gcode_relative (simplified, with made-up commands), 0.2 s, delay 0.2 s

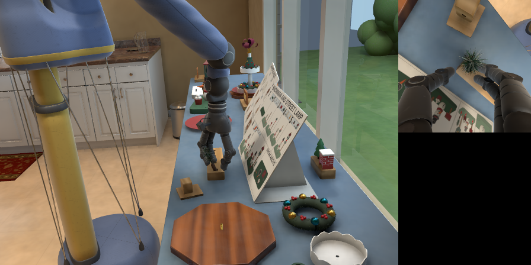R 287 -761 66, -7 -1 -100, -17 99 1, 44, tips 0 -34 177, 15 33 178, -15 32 178. Base. Camera -253 -1685 570, 43 83 -35, 87 -48 -8

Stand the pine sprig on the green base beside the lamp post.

G91 G1 X-3.1 Y-0.1 Z3.1 A1.2 B-5.4 C0.4 S43.6
